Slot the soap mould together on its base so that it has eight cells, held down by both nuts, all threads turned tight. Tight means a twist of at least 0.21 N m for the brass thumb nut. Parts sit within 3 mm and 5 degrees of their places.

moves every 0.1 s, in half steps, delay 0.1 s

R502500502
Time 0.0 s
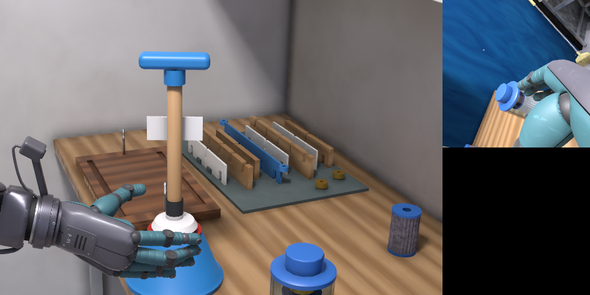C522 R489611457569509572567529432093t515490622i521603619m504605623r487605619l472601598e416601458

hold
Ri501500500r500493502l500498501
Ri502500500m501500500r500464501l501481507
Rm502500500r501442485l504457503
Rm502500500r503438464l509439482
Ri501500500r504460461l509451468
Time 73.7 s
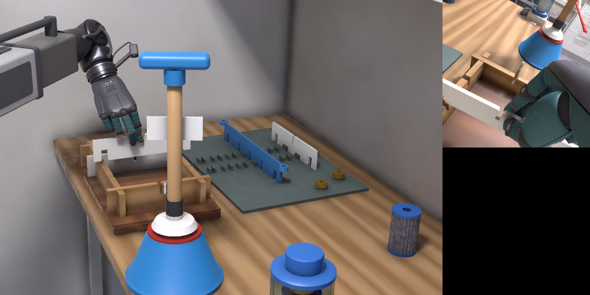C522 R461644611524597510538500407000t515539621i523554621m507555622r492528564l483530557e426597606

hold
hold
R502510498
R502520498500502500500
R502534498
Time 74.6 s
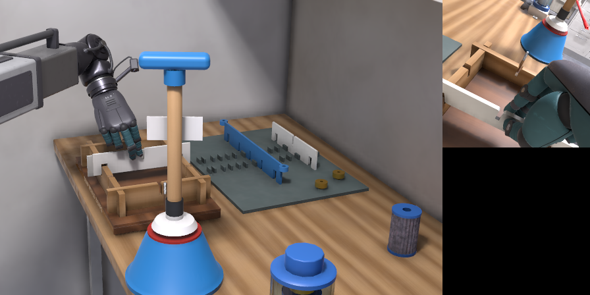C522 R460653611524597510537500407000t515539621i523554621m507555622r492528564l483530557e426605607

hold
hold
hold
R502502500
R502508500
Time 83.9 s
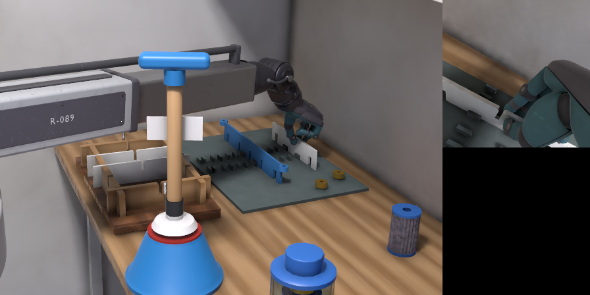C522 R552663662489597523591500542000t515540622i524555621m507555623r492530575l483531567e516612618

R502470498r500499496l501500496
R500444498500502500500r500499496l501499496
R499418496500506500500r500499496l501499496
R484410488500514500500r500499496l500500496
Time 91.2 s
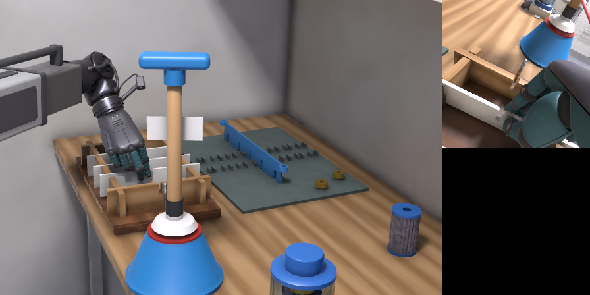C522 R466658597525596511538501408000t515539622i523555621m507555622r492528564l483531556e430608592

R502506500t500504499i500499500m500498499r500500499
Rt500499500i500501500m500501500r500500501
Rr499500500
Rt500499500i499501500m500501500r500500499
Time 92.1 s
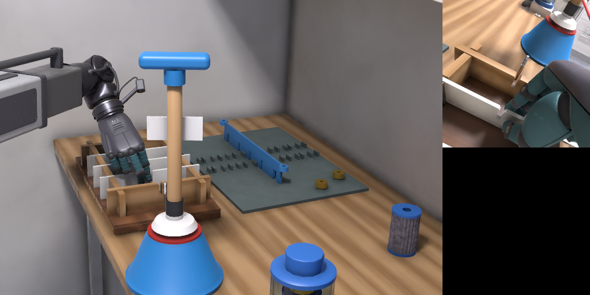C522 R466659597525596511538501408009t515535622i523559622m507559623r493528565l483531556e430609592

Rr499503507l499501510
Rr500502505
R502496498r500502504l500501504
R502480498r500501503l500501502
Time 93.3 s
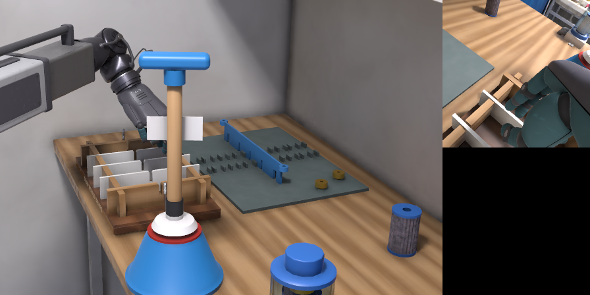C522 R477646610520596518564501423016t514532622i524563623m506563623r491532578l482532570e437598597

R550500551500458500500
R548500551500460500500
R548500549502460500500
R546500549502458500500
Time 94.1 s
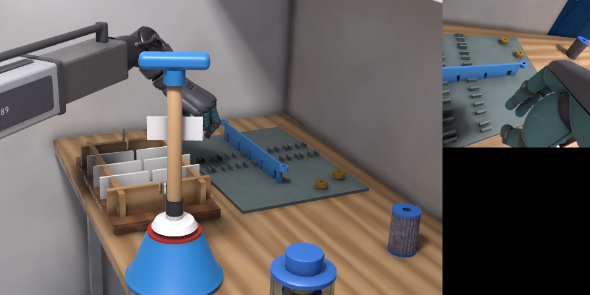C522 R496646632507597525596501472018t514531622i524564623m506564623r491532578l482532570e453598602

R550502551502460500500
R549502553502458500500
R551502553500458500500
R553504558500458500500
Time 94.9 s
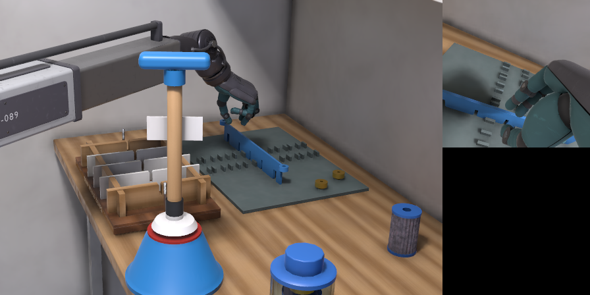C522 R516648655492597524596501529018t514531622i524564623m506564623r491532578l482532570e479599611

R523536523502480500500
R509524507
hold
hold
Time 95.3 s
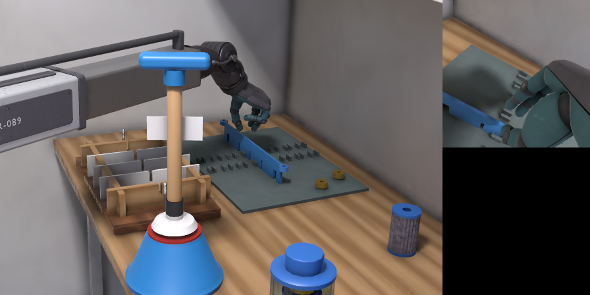C522 R521654661489597523590501543018t514531622i524564623m506564623r491532578l482532570e488605614

hold
hold
hold
R502508500
R502518500
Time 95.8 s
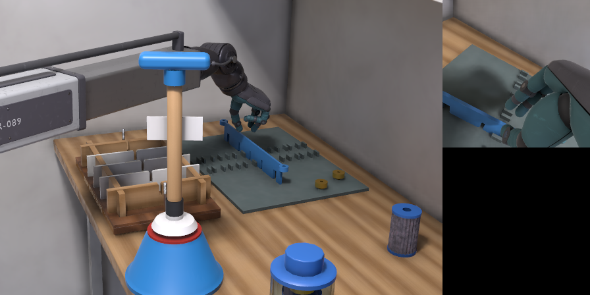C522 R521655661489597523591500542018t514531622i524564623m506564623r491532578l482532570e488605614

R502530500
R502534498
R502532498
R500524498
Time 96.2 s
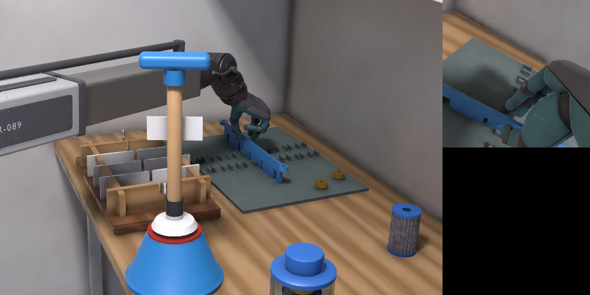C522 R521660661489597523591500542018t514531622i524564623m506564623r491532578l482532570e488609614

R500512498
hold
hold
Rt501504500i500497500m500497500
R502500500t501506500i500496499m500495500
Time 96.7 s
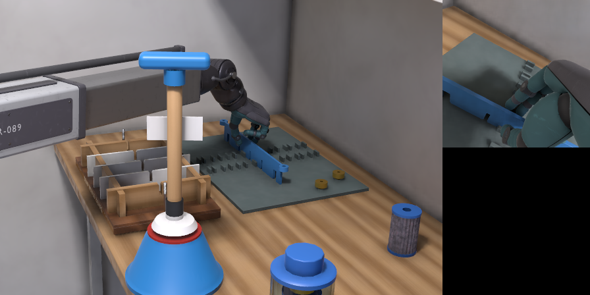C522 R521663661489597523591500542018t514531622i524564623m506564623r491532578l482532570e488612614

Ri500496499
Rt500504500i500497499m500495500
R500498498t500504500i500499500m500495500
Rt500504500i500501500m500495500
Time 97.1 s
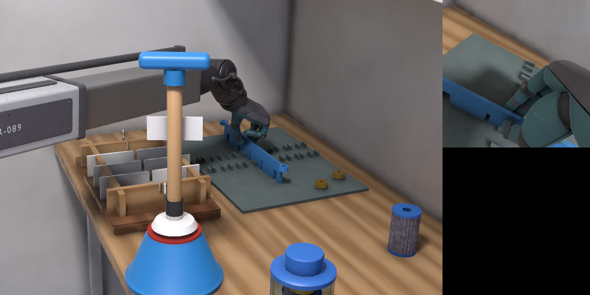C522 R521663661489597523591500542008t515537622i524560622m506559623r491532578l482532570e488612614

Rt500504500m500495500
Rt500499500i500500501m500500499
Rt500499499m500500499
hold
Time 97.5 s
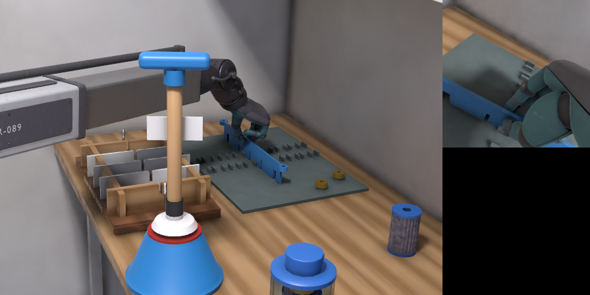C522 R521663661489597523591500542006t515538623i524560622m506556623r491532578l482532570e488612614

Ri500498500
Ri500495499
hold
Ri500495499
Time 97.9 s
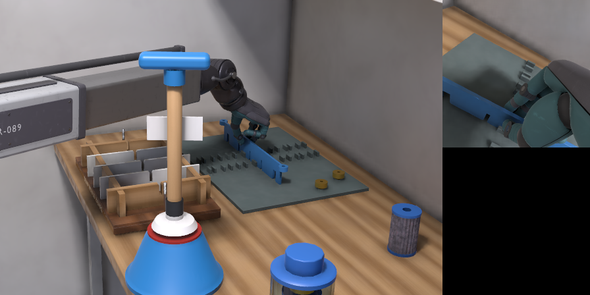C522 R521663661489597523591500542004t515537622i524556622m506557623r491532578l482532570e488612614

Rt500502500i499499500m500499500
Rt501509497i499496499m500496498r500499497l500500498
Rt502516494i498494498m499493497r500499496l501499496
Rt502517492i498492497m499492496r500499496
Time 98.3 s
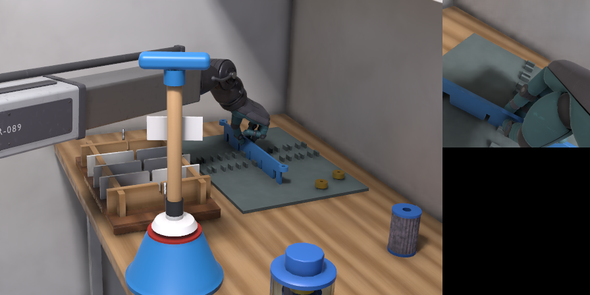C522 R521663661489597523591500542002t515539622i524555621m506556622r492531577l482532569e488612614

R502488498i498491497m499491496r500499496l502500496
R502470498t502516493r500499496l502500496
R500444498t502515494r500499496
R499420496r500499496l501499496
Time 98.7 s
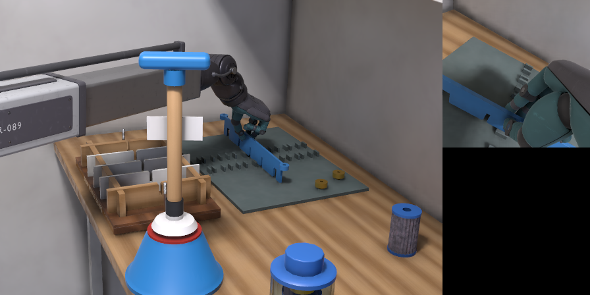C522 R521659661489597523591500542000t515539621i523554621m506555622r492530573l483532564e488610614

R485408488t502516493i499493497r500499496l500499496
R464414471
R437432455t502517493r500499496l500500497
R421456443500502500500r500499496
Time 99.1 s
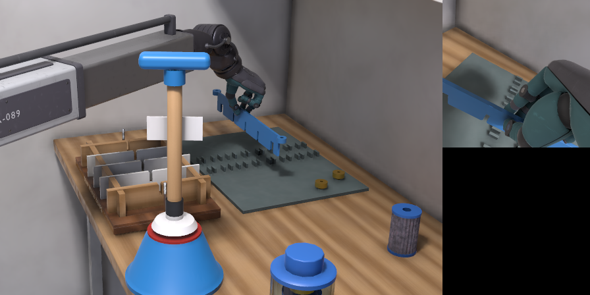C522 R516641658489597523591500542000t515539621i524554621m506555622r492529569l483530559e484595612

R414480436
R412492436500502500500r500500496l501500499
R410500435
R410502433500502500500
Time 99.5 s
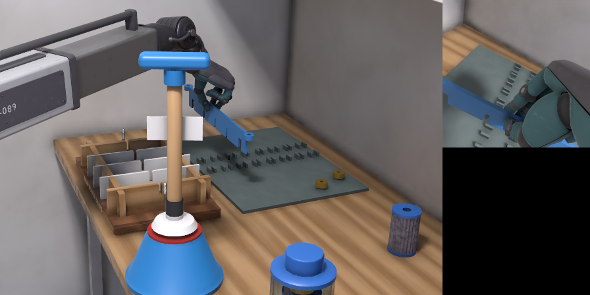C522 R498637645490597524591499541000t515539621i524554621m506555622r492528565l483531557e467591599

R410502433500502502500
R410502433
R410504435498502502500
R414506438
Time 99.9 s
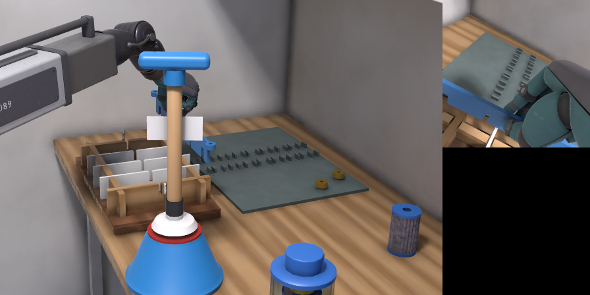C522 R476637630490597524592500539000t515539621i524553621m506555622r492528565l484531556e444591582

R423512445
R438518453
R456524466
R476528481
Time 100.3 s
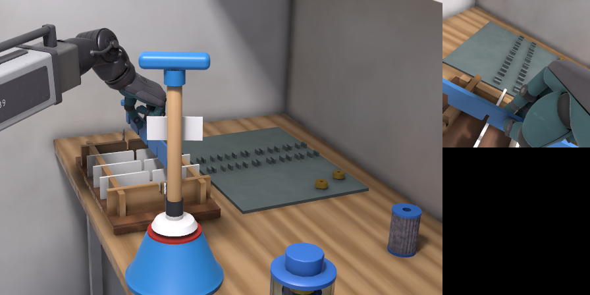C522 R463640621490597524592500539000t515539621i524553621m506555622r492528565l484531556e434593573

R491524493
R498512498
hold
hold
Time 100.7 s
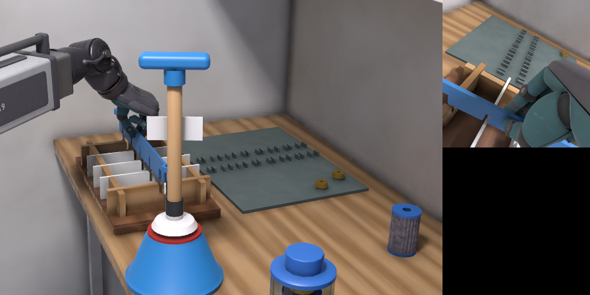C522 R461644620490597523592500539000t515539621i524553621m506555622r492528565l484531556e431597571

hold
R506500499496504499500
R508504499492508499500
R508518501492508499500
R506532501
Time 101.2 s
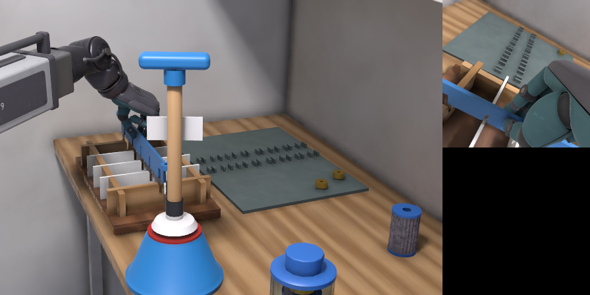C522 R462645620491597520593501536000t515539621i524553621m506555622r492528565l484531556e431596572

R504534499498502500500
R502526498
R502514498
hold
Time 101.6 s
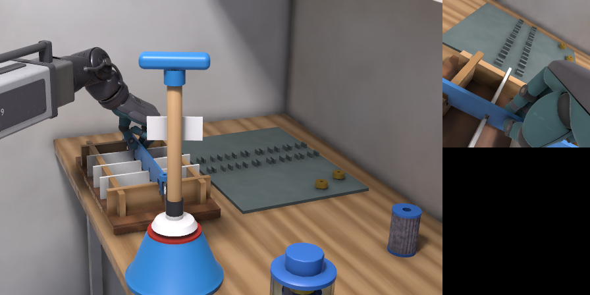C522 R462651620492598519594501535000t515539621i524553621m506555622r492528565l484531556e430602574

hold
R502506498
R502512500498500502500
R504516501
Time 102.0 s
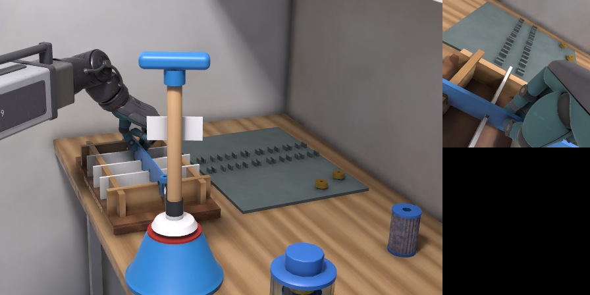C522 R462652620492598519594501535000t515539621i524553621m506555622r492528565l484531556e430602574

R504514501
R502508498
hold
hold
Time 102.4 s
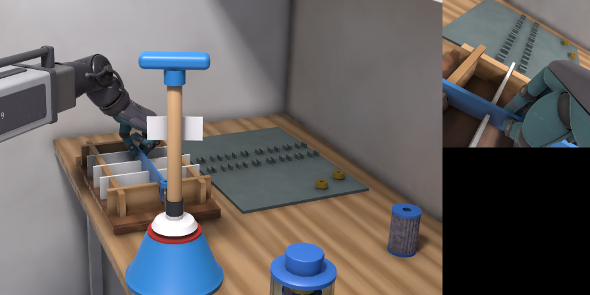C522 R462655620491598518594502535000t515539621i524553621m506555622r492528565l484531556e431604575

hold
R502504498
R502510498
R502514498
R502516498
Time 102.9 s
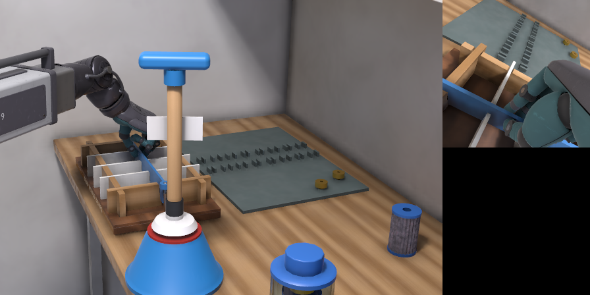C522 R462656620491598518594502535000t515539621i524553621m506555622r492528565l484531556e431605574

R502516498
R502514498
hold
hold
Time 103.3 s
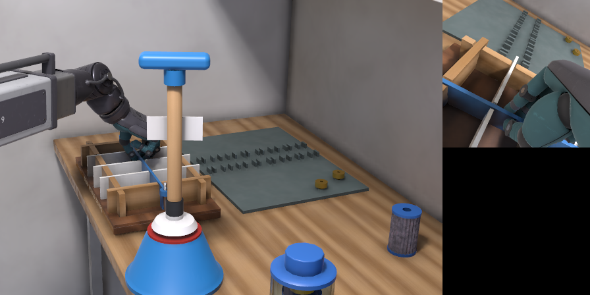C522 R462659620491598518594502535000t515539621i524553621m506555622r492528565l484531556e431607574

R502500498
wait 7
Ri498494498m500492496
Rt501508497i499497499m500496498r500500499
Rt500499500i501500500m499500500r500500501
Ri500501500m499501500r499500500
Ri500501500m500501500r500500499
Rt500499500m500501500r500500499
Ri500502501m500502500
Rt500495500i500506501m500505500r500500501l500500501
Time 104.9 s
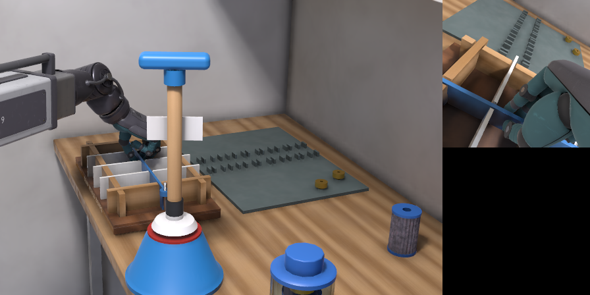C522 R462659619491598518594502535004t515537622i524555621m505557623r492528565l484531557e431607574

Rt500495500i500508502m501505500r500500503l499500502
Ri500506501m501504500r499502507l499501507
Rt500499500r499502507l500500508
R502488498r499502508l500501510
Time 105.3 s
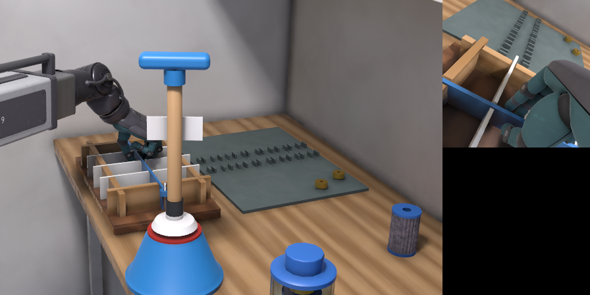C522 R462659619491598518594502535015t514532622i524563623m506562623r492529572l483531562e431607574

R502470498r500502506
R518452498500502500500r500501503l499501505
R544442500498502500500r500501501
R575448500496504497500l500501502
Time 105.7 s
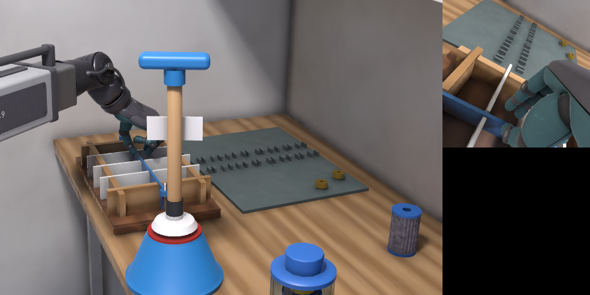C522 R464652619491598518594502534015t515532622i524563623m506562623r492531577l482531569e431603574

R599468499494506497500t500499500i500501500m500502500
R613486499494506497500t500496500i500504500m500505500
R617494500494506497500t500492500i500508500m500508500
R615498499494508497500t501490500i500510500m500510500
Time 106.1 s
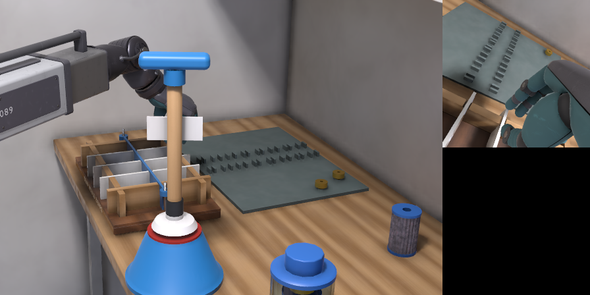C522 R484646619493599514595502531020t514530622i524565623m506565623r491532578l482532570e446597578

R615500499492508497500t501491500i500508500m500509500
R615500499493508495500i500505500
R617500500493508495500t500497500m500502500
R615500499493508495500
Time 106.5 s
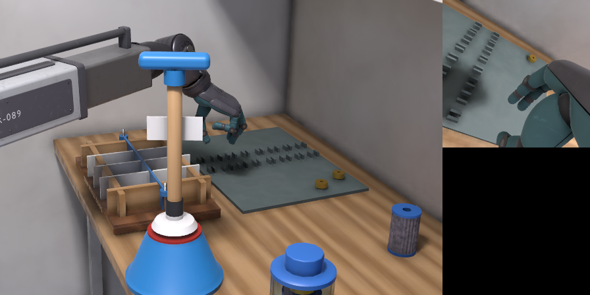C522 R508646619496599510597502525039t515521622i524575623m506575623r491532578l482532570e466596583

R615500499492508497500
R615500499492508497500
R615500499493506495500
R613500499495506495500
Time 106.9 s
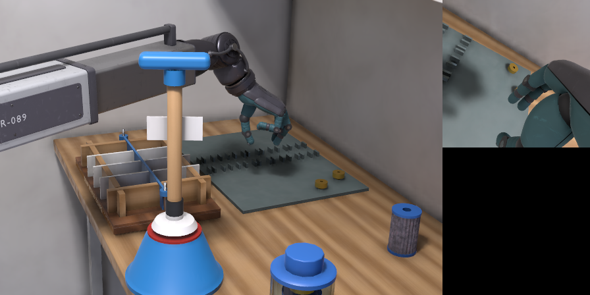C522 R535646619498600503598501520040t515520622i524575623m506575623r491532578l482532570e492595590

R609498501496506497500
R591498500496504497500
R569498499
R540500499498502498500
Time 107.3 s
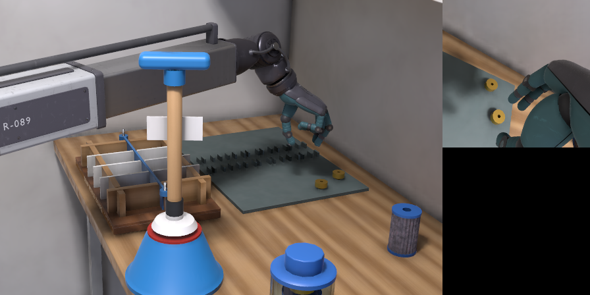C522 R553646619499600500599501517040t515520622i524575623m506575623r491532578l482532570e506595593

R518500498
hold
hold
hold
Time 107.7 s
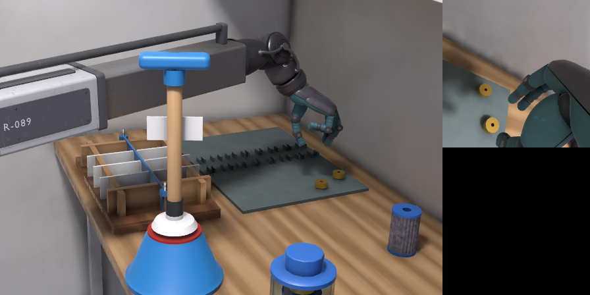C522 R556646619500600500599500516040t515520622i524575623m506575623r491532578l482532570e511595594

hold
B505502500
B517506500
B532511500
B541513500
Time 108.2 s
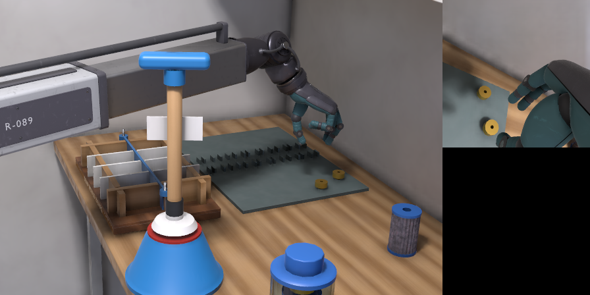C522 R558645620500600500599500516040t515520622i524575623m506575623r491532578l482532570e513596596

R506504501 B540513500
B530510500
B514505500
hold
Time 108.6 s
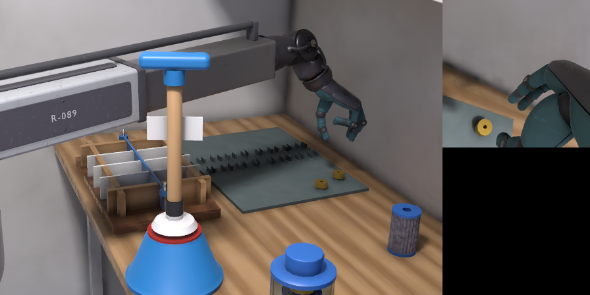C522 R573647632500600500599500516040t515520622i524575623m506575623r491532578l482532570e526595606

hold
hold
hold
hold
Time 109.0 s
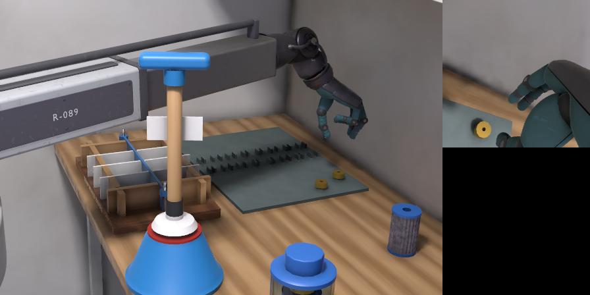C522 R572646631500600500599500516040t515520622i524575623m506575623r491532578l482532570e526595606

hold
hold
R502510498t500502500
R504524499t500507499i499497500m500497500r500499498l500500499
R506538499t500502500i499500500m500499500r500499500l500500501
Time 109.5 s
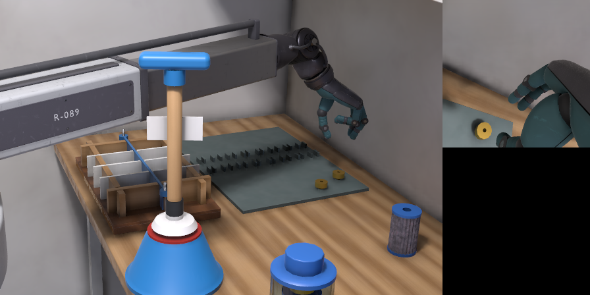C522 R572647631500600500599500516040t515520622i524575623m506575623r491532578l482532570e526596606

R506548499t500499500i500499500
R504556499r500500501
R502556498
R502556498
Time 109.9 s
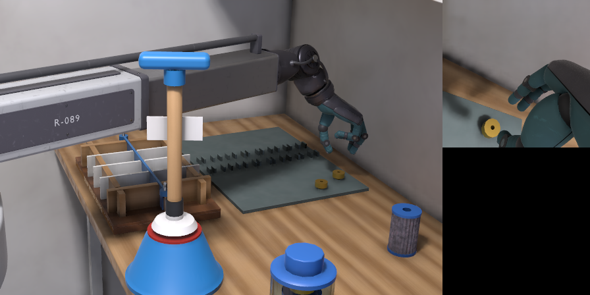C522 R573656631500600500599500516037t515522622i524574623m506574623r492531578l482532570e527604606

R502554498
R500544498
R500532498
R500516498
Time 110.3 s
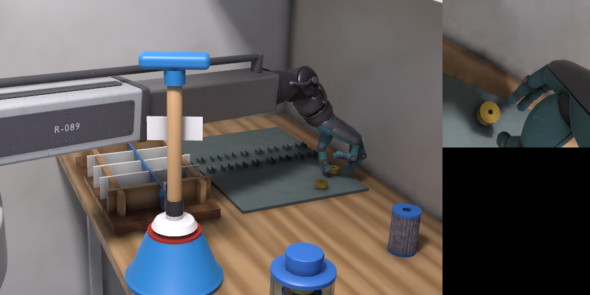C522 R573667631500600500599500516038t515521622i524574623m506574623r492531579l482532570e527614606

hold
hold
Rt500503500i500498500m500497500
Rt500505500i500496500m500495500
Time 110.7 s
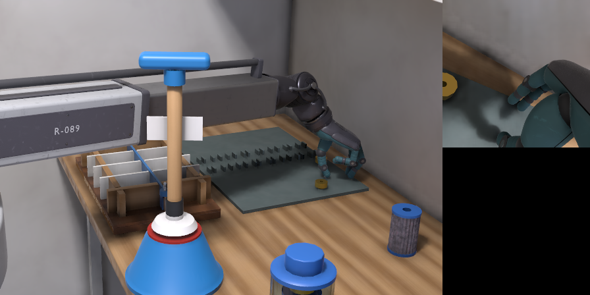C522 R573669631500600500599500516038t515521622i524574623m506574623r492531579l482532570e527616606

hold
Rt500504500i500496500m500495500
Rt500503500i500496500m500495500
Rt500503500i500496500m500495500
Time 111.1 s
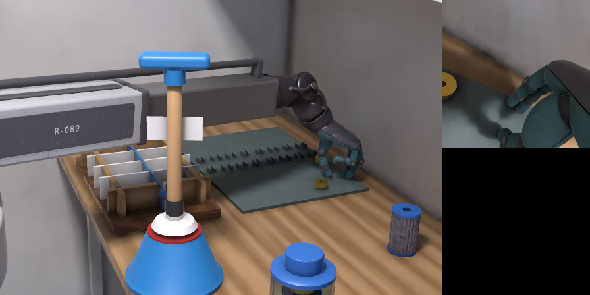C522 R573669631500600500599500516028t515526622i524570623m506569623r492531579l482532570e527616606

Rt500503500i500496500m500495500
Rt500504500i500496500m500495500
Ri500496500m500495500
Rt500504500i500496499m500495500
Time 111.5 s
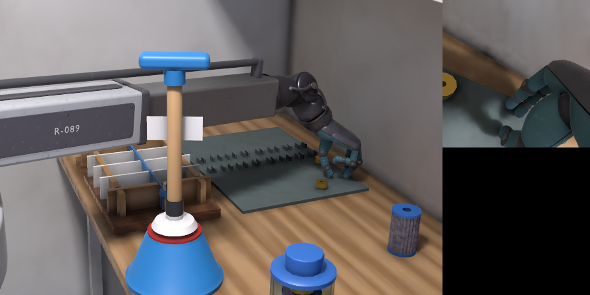C522 R573669631500600500599500516019t515529622i524565623m506562623r492531579l482532570e527616606

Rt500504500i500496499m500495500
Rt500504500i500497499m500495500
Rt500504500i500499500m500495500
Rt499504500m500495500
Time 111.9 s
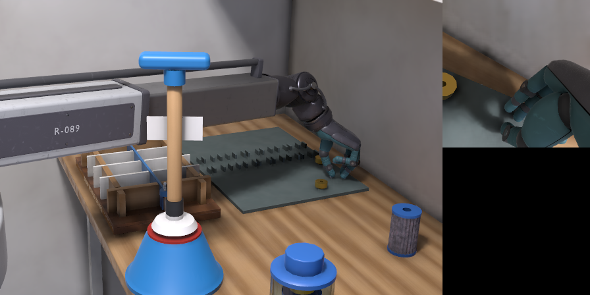C522 R573669631500600500599500516009t516534622i524560622m506556623r492531579l482532570e527616606

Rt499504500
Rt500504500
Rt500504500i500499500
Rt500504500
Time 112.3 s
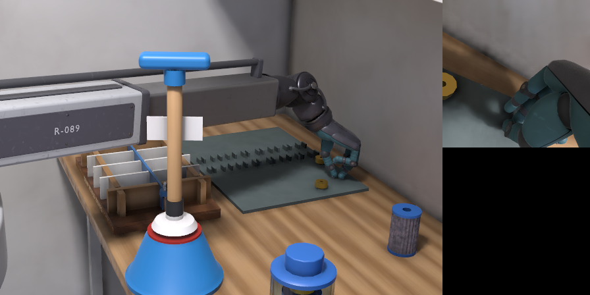C522 R573669631500600500599500516002t515539622i524560622m506551623r492531579l482532570e527616606

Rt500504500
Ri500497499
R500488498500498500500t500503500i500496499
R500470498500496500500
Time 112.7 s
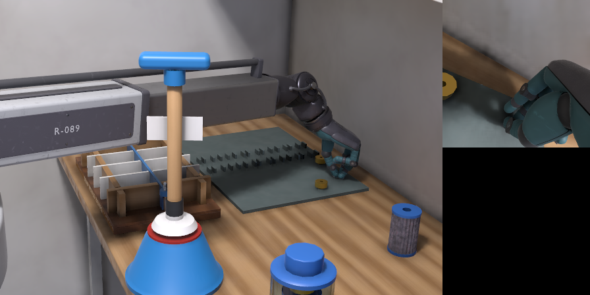C522 R573669631500600500599500516000t515542622i524558622m506552623r492531579l482532570e527616606

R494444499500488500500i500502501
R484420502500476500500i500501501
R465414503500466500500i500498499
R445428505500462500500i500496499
